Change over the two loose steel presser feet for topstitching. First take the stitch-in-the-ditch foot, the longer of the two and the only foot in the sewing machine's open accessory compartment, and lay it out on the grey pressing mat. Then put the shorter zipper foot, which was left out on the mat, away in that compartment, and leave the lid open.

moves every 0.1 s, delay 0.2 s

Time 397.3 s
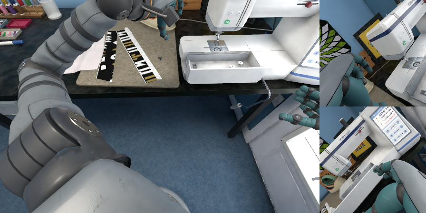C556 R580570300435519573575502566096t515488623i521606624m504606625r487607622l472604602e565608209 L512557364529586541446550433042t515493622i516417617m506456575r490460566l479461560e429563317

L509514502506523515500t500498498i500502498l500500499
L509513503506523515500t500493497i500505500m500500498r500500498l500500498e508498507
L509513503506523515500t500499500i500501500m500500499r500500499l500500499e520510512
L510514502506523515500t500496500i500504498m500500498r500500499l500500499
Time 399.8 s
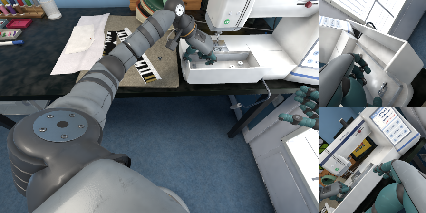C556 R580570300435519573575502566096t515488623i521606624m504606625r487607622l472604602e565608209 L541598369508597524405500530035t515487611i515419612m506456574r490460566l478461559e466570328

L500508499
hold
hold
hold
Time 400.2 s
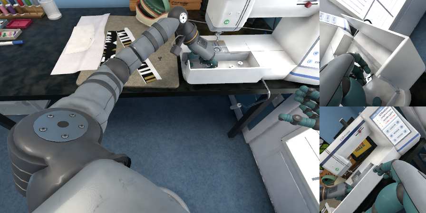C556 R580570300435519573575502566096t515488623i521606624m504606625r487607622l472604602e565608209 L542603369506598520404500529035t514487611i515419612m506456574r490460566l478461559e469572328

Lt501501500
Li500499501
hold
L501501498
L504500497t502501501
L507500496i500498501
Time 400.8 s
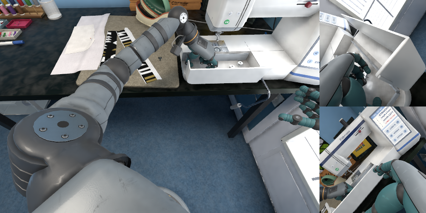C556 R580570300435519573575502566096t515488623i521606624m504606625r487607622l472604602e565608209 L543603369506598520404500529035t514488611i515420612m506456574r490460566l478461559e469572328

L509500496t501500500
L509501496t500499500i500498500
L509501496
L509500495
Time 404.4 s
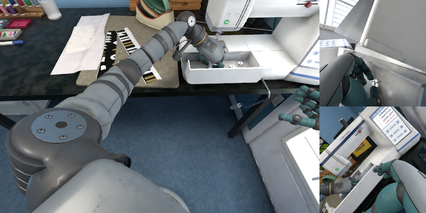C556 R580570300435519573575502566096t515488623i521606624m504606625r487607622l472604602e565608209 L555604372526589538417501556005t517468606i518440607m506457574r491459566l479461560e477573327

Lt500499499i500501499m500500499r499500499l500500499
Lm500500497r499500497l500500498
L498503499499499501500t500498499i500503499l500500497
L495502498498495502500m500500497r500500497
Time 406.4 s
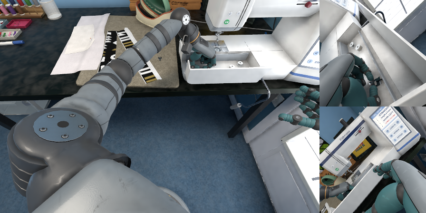C556 R580570300435519573575502566096t515488623i521606624m504606625r487607622l472604602e565608209 L544604368501600508400501505003t517467607i518441607m506456569r490459561l478460555e471573328

L498498498t501497498m500500499r500500499
L497493499501499501500i501504499m500499498r500500498l501500499
L495485500505499500500m500500497r500499498l501499498
L490480499510500499500t500498499i500503499m500499498r500499498
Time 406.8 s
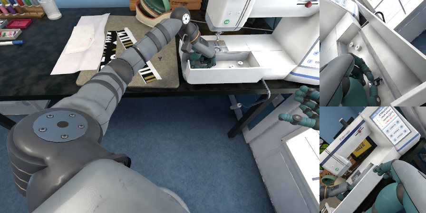C556 R580570300435519573575502566096t515488623i521606624m504606625r487607622l472604602e565608209 L544604368501600507400500505002t517466606i518442607m506456568r490459561l478460555e471573327

L477480502514500499500t500498500i500502500m500500498r500499498e470497500
L465483506516499500500t500500502i500500502m500500508r500502507l500502506e459495498
L456491508514498500500t500497502i500503502
L452499511510497500500t500497501i500504501m500500507
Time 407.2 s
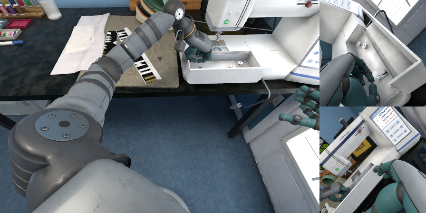C556 R580570300435519573575502566096t515488623i521606624m504606625r487607622l472604602e565608209 L538597370502598521400501505000t518463605i519445606m506456566r490458559l479459553e463571328

L465503509504498500500t500496500
L487502504t500496500
L499501500499500500500t500500499i500502499
Lt500498499i501503498m500500499r500499499l501500499
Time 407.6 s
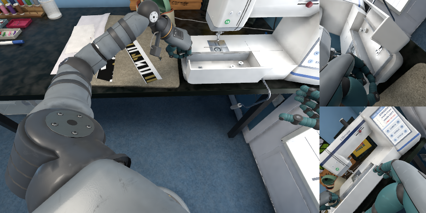C556 R580569300435519573575502566096t515488623i521606624m504606625r487607622l472604602e566608209 L521595375501593535400501501000t518461606i519448608m506456574r490460566l478461559e445569325

Lm500500497r500500497l501499498
L500499498t500498499m500500498r500500498l501500498
L505498496500501500500t500501499i500499499l500500499
L513497493499502500500t500506501i499492500m500500501r500500501l500500501
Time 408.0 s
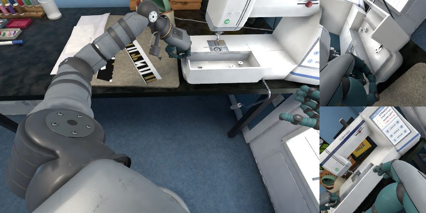C556 R580569300435519573575502566096t515488623i521606624m504606625r487607622l472604602e565608209 L520595375501594535400501501000t518460606i520449608m507456572r490460564l479461558e445569324

L521496489497502501500t500511502i498486500m500500503r500500502l500500502
L528497486495502501500t500510500i498487500m500500502
L531500486493502500500m500500502
L530504487490502500500
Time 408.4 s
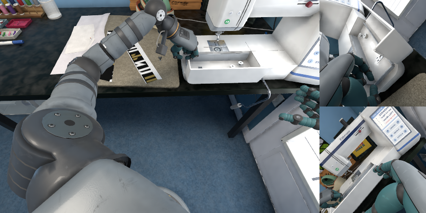C556 R580570300435519573575502566096t515488623i521606624m504606625r487607622l472604602e565608209 L527594372501595531400500504005t517468607i518439608m507457573r490460565l479461559e450570326

L526509490488502501500t500501500
L523512492488501501500
L515515494490500500500
L507516496493500500500
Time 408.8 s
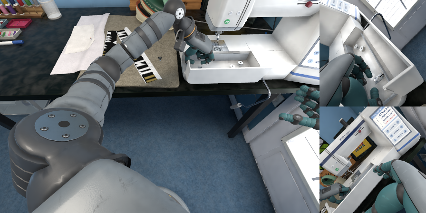C556 R580570300435519573575502566096t515488623i521606624m504606625r487607622l472604602e565608209 L539597367501599516400500507012t518472606i517434607m507457575r490460566l479461559e463571328

L502514498496500500500
L500510499
L499505499
L499502499
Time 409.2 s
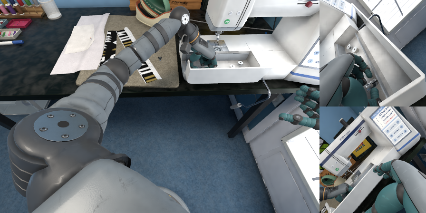C556 R580569300435519573575502566096t515488623i521606624m504606625r487607622l472604602e565608209 L543604365500600506400500507012t518472606i517434607m507457575r490460566l479461559e469572328

Li500500501
hold
Lt500498500i500501501
Lt500495500i500504501
hold
Li500504501
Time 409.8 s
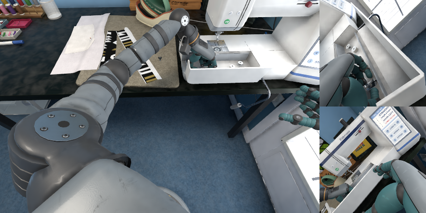C556 R580570300435519573575502566096t515488623i521606624m504606625r487607622l472604602e565608209 L543604365501600506400500507012t518472606i518434607m507457575r490460566l479461559e469573328

Li500504501
Lt500499500i500504501
Lt500498500i500504500
Lt500501499i500501499m500500499
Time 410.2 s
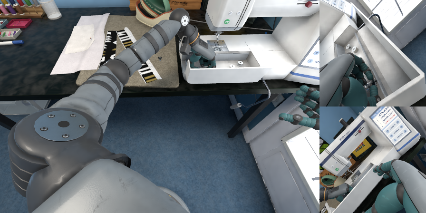C556 R580570300435519573575502566096t515488623i521606624m504606625r487607622l472604602e565608209 L543604365501600506400500507004t518467606i518439607m507457575r490460566l479461559e469573328

Lt500498498i500503498m500500497r500499498l500500498
Lr500500497
L499501499t500496499m500500497l501500497
L499497499t500497499m500500497r500500497
L498492499m500500497r500500497l501499498
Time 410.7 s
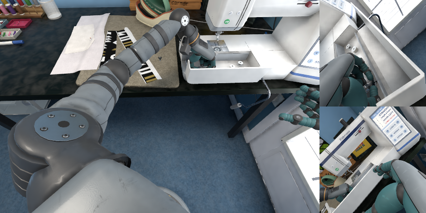C556 R580570300435519573575502566096t515488623i521606624m504606625r487607622l472604602e565608209 L543604365501600506400500507004t518467606i518440607m507456572r490459564l479461558e469573327

L495485499505500500500i501504499m500500497l500500498
L491479500510500499500m500500497r500500497l500500498
L480479504514499499500
L469482507516499499500t500496498m500500497r500499498l500499498
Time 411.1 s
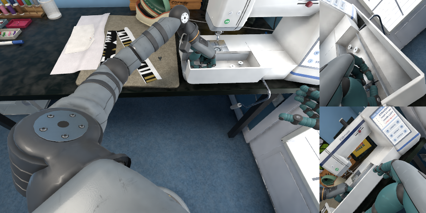C556 R580570300435519573575502566096t515488623i521606624m504606625r487607622l472604602e565608209 L542601365500600509400500507004t518467606i518440607m507456569r490460561l479460555e468572328

L459489511515498499500
L453497515511497500500
L454507518502497500500m500499499r499499499l500499499
L458515519493497500500
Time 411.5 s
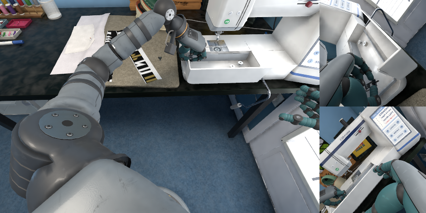C556 R580569300435519573575502566096t515488623i521606624m504606625r487607622l472604602e565608209 L532594369502596529400500506004t518467606i519440608m507456566r490459559l479460553e452570326

L467521518487497500500
L475524515484498500500
L484526509485499500500
L491526504489499501500
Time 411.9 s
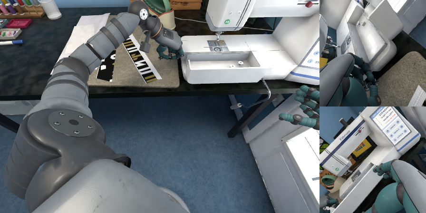C556 R580570300435519573575502566096t515488623i521606624m504606625r487607622l472604602e566608209 L511600378501597524400501500004t517467606i519440608m507455564r490458557l478459552e443569324

L496522501494499501500
L499515499
L500508498499500500500
L500502499
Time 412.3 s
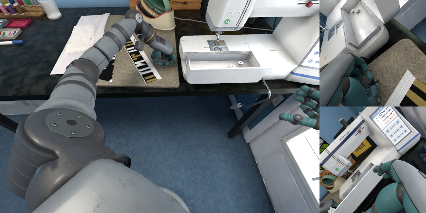C556 R580570300435519573575502566096t515488623i521606624m504606625r487607622l472604602e565608209 L506611381500600507400500499004t517467606i519440608m507455564r490458557l478459552e449571325

hold
hold
Lt500498499i500502499
Lt500499500i500501500
Lt500501500i500499500
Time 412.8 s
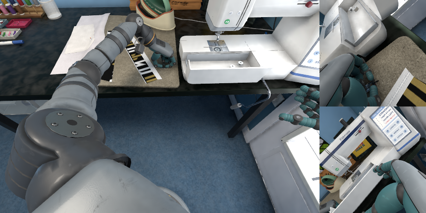C556 R580570300435519573575502566096t515488623i521606624m504606625r487607622l472604602e565608209 L506613381500600506400500499004t517467606i519440608m507455564r490458557l478459552e449572325

Lt500502500i500498500
Lt500503500i500497500
Lt500503500i500496500
Li500496500
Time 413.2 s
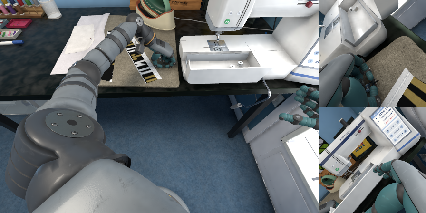C556 R580570300435519573575502566096t515488623i521606624m504606625r487607622l472604602e565608209 L506613381500600506400500499005t517468606i519440608m507455564r490458557l478459552e449572325

hold
L500497498i499498501
L500494498
L499490501502499500500m500501504r500500502l500501502
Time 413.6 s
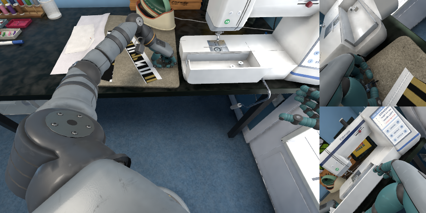C556 R580570300435519573575502566096t515488623i521606624m504606625r487607622l472604602e565608209 L506613381500600506400500499010t517471606i519436607m507455564r490458557l478459552e449572325

L498486504506498501500m500500506r500500504l500500503
L497485508510496501500i500500499m500500506r500501503l500501504
L495486513513495501500m500500506r500500502
L492490519512493501500r500500502
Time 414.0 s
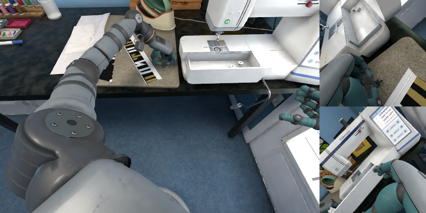C556 R580570300435519573575502566096t515488623i521606624m504606625r487607622l472604602e565608209 L506610382499600510400500497011t517471606i518435608m507456568r490459559l478459554e448571325

L490496525508492500500r500500502l501500502
L490500525504492500500r500500502
L493502519501494500500m499500501r500500502
L496501510500497500500r500500502l500500501
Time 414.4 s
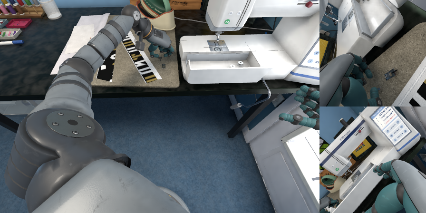C556 R580570300435519573575502566096t515488623i521606624m504606625r487607622l472604602e565608209 L503605392497597525401500487011t517471606i518435607m507456573r490459562l478460557e446569325

L498500503
Lr500500501l500501501
Lr500501501
hold
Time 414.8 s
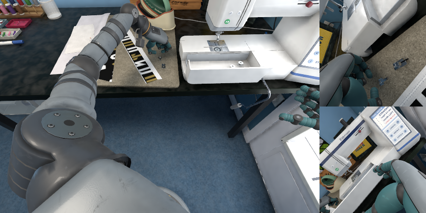C556 R580570300435519573575502566096t515488623i521606624m504606625r487607622l472604602e565608208 L500606398495597525402500481011t517471606i518435607m506456574r490459565l478460558e449569326

L500501498498499499500t499504500i499497500l501500501
L501505498493498498500
L502508498489497498500t500503500
L503511498488497498500
L503512497490497498500
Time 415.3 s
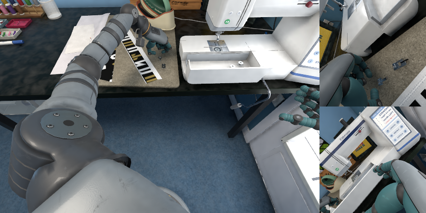C556 R580569300435519573575502566096t515488623i521606624m504606625r487607622l472604602e565608209 L501608398496598521402500480015t517474606i517432607m506456574r490460566l479461560e451569327

L502511497494499498500
L500508498498500499500
L500503498
hold
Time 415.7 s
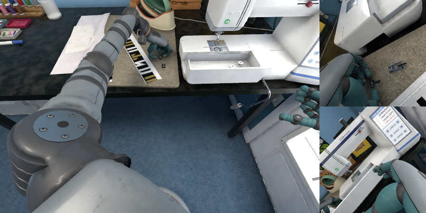C556 R580570300435519573575502566096t515488623i521606624m504606625r487607622l472604602e565608208 L502613397499600506403500476016t517475606i517432607m506456574r490460566l479461560e459567329

hold
Lt500495500i500504501
hold
Li500504501
Li500505500
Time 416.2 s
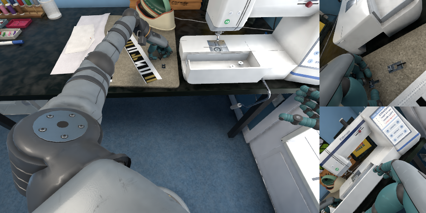C556 R580570300435519573575502566096t515488623i521606624m504606625r487607622l472604602e565608209 L502614397499600506403501476015t517474606i517432607m506456574r490460566l479461560e460567329

Lt500499500
Lt500498500i500505500
Lt500497500i500504501
Li500504501
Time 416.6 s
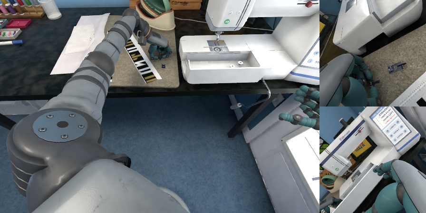C556 R580570300435519573575502566096t515488623i521606624m504606625r487607622l472604602e565608209 L502614397499600506403501476008t517470606i518437607m506456574r490460566l479461560e460567329

Lt500497500i500504500
Lt500501500i500501500
Lt501498498i501503498m500500498r500500498l500500498
Lm500500497r500500497
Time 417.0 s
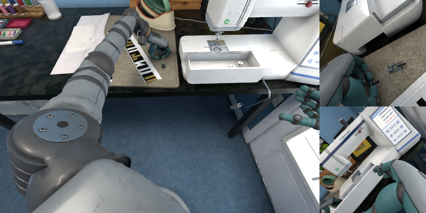C556 R580570300435519573575502566096t515488623i521606624m504606625r487607622l472604602e565608209 L502613397500600506403501476004t517468607i518440608m506456574r490460566l479461560e460567329

L499500498t501496498i501504499l501500497
L499496498i500504499m501500497r500500497
L500490496502500501500m501500497r500500497l501500498
L501483493506501502500m500500497l500500498
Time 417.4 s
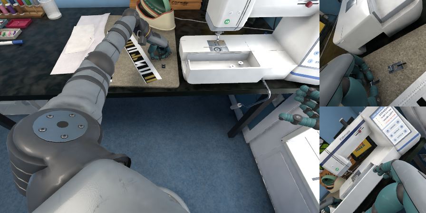C556 R580570300435519573575502566096t515488623i521606624m504606625r487607622l472604602e565608209 L502613397499600506403501476004t518467606i519440607m506456571r490460563l479461557e460567329

L503479489510502502500m500500497r500500497l500500498
L506477484513503503500e470500492
L511475479515504503500m500500497r500499498l500499498
L518475473515505502500
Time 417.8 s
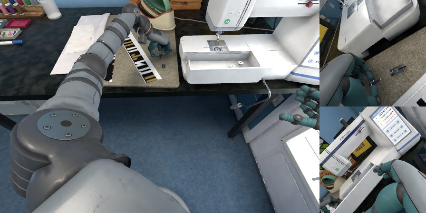C556 R580569300435519573575502566096t515488623i521606624m504606625r487607622l472604602e565608208 L503607395497599514402500478004t518467606i518440608m506456568r490460560l479461555e452569327

L526477470512505502500
L532480468509505502500t499497499m500499499r500499499l500499499
L536484469505506501500
L538490472500507500500
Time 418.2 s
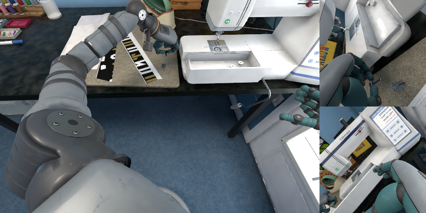C556 R580569300435519573575502566096t515488623i521606624m504606625r487607622l472604602e566608209 L508598387495594534401500483004t518467606i518440608m506456565r490459558l478460553e442567324

L539496477495507499500
L539502483490507499500
L536507489486507499500
L533511491485506499500
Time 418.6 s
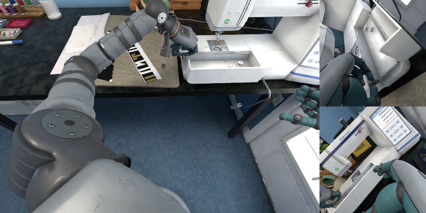C556 R580569300435519573575502566096t515488623i521606624m504606625r487607622l472604602e565608209 L526592373497593537400500494004t517467607i518441608m506455564r490459558l478459552e450569326

L526514493486504499500
L518517496489502500500
L510517498493501500500
L504514498
